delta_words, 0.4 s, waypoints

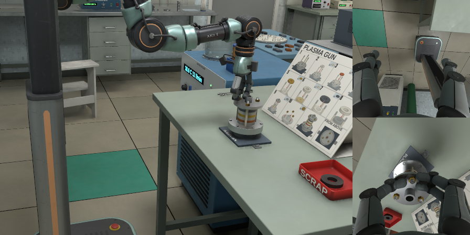R 226 431 1263, 0 100 0, 49 0 87, 16, tips 0 -17 129, 12 17 131, -12 15 131. L -161 329 1729, 0 100 0, 33 0 -94, 126, tips 0 75 145, 12 -74 147, -12 -74 147. Base. Camera 554, 2 37 93, 100 -4 0

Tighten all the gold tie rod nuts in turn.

R right 1 down 4 ccw 34 close 1t500501500i500499500m500500499 L right 0
